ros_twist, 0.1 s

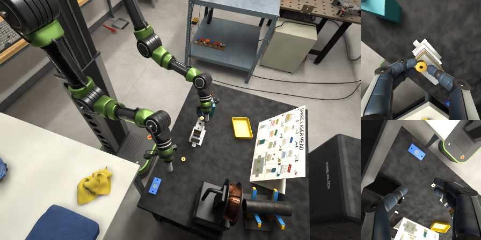R 523 -324 253, -1 1 -100, -67 74 1, 53, tips 0 -36 145, 12 34 146, -12 35 147. L 600 26 170, -2 3 -100, 64 -77 -4, 21, tips 0 21 143, 12 -16 144, -12 -19 145. Base. Camera 660 -607 1054, -16 54 -83, 94 33 4

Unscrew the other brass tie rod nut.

right_twist: {linear: {x: 0.000, y: 0.000, z: 0.000}, angular: {x: 0.00, y: 0.00, z: 0.00}}
right_gripper: {position: 0.053}
right_thumb: {thumb_x: 0.000, thumb_y: 0.000, thumb_z: 0.000}
right_index: {index_x: 0.000, index_y: 0.000, index_z: 0.000}
right_middle: {middle_x: 0.000, middle_y: 0.000, middle_z: 0.000}
left_twist: {linear: {x: -0.001, y: 0.005, z: 0.002}, angular: {x: -0.05, y: -0.02, z: -2.22}}
left_gripper: {position: 0.020}
left_thumb: {thumb_x: 0.000, thumb_y: 0.000, thumb_z: 0.000}
left_index: {index_x: 0.000, index_y: 0.000, index_z: 0.000}
left_middle: {middle_x: 0.000, middle_y: 0.000, middle_z: 0.000}
cmd_vel: {linear: {x: 0.000, y: 0.000}, angular: {z: 0.00}}
